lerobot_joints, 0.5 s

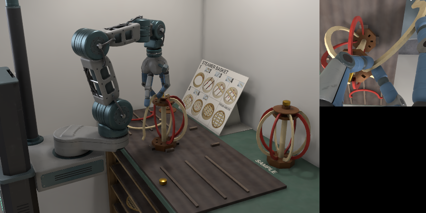R joints 40 -54 -23 118 -10 82 -106, 407 -33 270, 5 3 -100, -64 77 0, 2, tips 0 -11 157, 98 0 156, 0 10 157, -98 0 155. Torso joints 571. Base. Camera -287 -1317 753, 45 82 -35, 87 -49 -2
{"j1.pos": 39.9, "j2.pos": -53.7, "j3.pos": -23.2, "j4.pos": 117.8, "j5.pos": -9.7, "j6.pos": 82.2, "j7.pos": -106.4, "grip.pos": 1, "thumb_x.pos": 0.0, "thumb_y.pos": -10.8, "thumb_z.pos": 156.9, "index_x.pos": 97.8, "index_y.pos": 0.0, "index_z.pos": 155.8, "middle_x.pos": 0.0, "middle_y.pos": 9.8, "middle_z.pos": 156.9, "ring_x.pos": -97.6, "ring_y.pos": 0.0, "ring_z.pos": 155.5, "t1.pos": 571.2, "forward.pos": 0.0, "left.pos": 0.0, "turn_left.pos": 0.0}

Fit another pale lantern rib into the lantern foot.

{"j1.pos": 42.4, "j2.pos": -54.2, "j3.pos": -25.8, "j4.pos": 122.6, "j5.pos": -11.0, "j6.pos": 79.0, "j7.pos": -107.1, "grip.pos": 0, "thumb_x.pos": 0.0, "thumb_y.pos": -5.7, "thumb_z.pos": 154.4, "index_x.pos": 97.3, "index_y.pos": 0.0, "index_z.pos": 156.0, "middle_x.pos": 0.0, "middle_y.pos": 0.9, "middle_z.pos": 151.8, "ring_x.pos": -97.6, "ring_y.pos": 0.0, "ring_z.pos": 155.4, "t1.pos": 571.2, "forward.pos": 0.0, "left.pos": 0.0, "turn_left.pos": 0.0}
